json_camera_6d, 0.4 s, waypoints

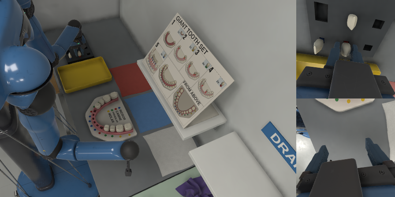R -119 259 1173, -22 25 94, 94 -21 27, 94. L -458 -302 1643, -10 57 81, 90 -30 33, 29. Base. Camera 1252, 10 -57 -81
{"right": {"position": [-0.119, 0.259, 1.173], "rotation": [-0.271, -0.943, 0.191, 0.938, -0.215, 0.273], "gripper": 0.094}, "left": {"position": [-0.458, -0.302, 1.643], "rotation": [-0.430, -0.764, 0.481, 0.897, -0.300, 0.326], "gripper": 0.029}, "base": [0.000, 0.000, 0.000]}

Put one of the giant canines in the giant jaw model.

{"right": {"position": [-0.119, 0.260, 1.173], "rotation": [-0.271, -0.944, 0.190, 0.938, -0.215, 0.273], "gripper": 0.094}, "left": {"position": [-0.458, -0.303, 1.641], "rotation": [-0.430, -0.764, 0.481, 0.897, -0.300, 0.325], "gripper": 0.000}, "base": [0.000, 0.000, 0.000]}
